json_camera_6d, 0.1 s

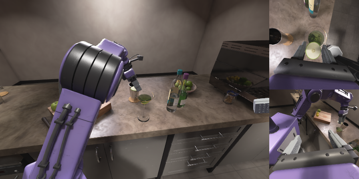R 192 65 138, -78 18 60, 30 -73 61, 94. L 17 -20 615, 46 71 53, 18 51 -84, 54. Camera 553, 0 -85 -52
{"right": {"position": [0.192, 0.065, 0.138], "rotation": [-0.546, -0.658, -0.519, 0.298, -0.731, 0.613], "gripper": 0.094}, "left": {"position": [0.017, -0.020, 0.615], "rotation": [0.871, -0.480, -0.106, 0.180, 0.513, -0.839], "gripper": 0.054}}

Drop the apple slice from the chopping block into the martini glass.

{"right": {"position": [0.192, 0.065, 0.138], "rotation": [-0.546, -0.657, -0.519, 0.298, -0.732, 0.613], "gripper": 0.094}, "left": {"position": [0.056, -0.012, 0.616], "rotation": [0.880, -0.430, -0.202, 0.059, 0.520, -0.852], "gripper": 0.053}}
